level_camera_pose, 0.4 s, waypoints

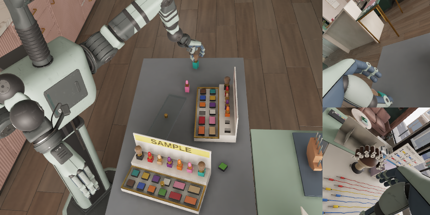R -266 671 419, 0 100 0, 75 0 -66, 81, tips 13 -10 103, 18 89 104, 3 90 105, -11 90 102. L 74 995 1264, 9 99 -7, -77 3 -64, 39, tips 12 -14 105, 20 -65 105, 6 -65 105, -8 -34 55. Base. Camera 1120, -8 72 69, 99 10 0
R434668355500600500575500434081t500500500i500500500m500500500r500500500 L519749566509599493423503436039t500500500i500500500m500500500r500500500 B500500500

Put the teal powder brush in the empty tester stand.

L517753584515599491450500414039
